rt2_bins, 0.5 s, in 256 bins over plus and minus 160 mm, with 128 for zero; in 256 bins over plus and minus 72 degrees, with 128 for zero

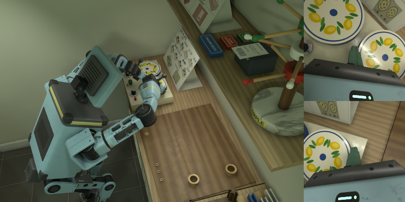R 679 41 102, 54 16 -83, 28 -96 0, 0. L 628 222 107, 52 20 -83, 32 -95 -3, 0. Base. Camera 19 -1209 1420, 29 65 -70, 88 -46 -6

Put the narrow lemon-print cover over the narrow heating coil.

0 124 127 114 128 128 128 255 124 127 113 127 128 128 254 128 128 128
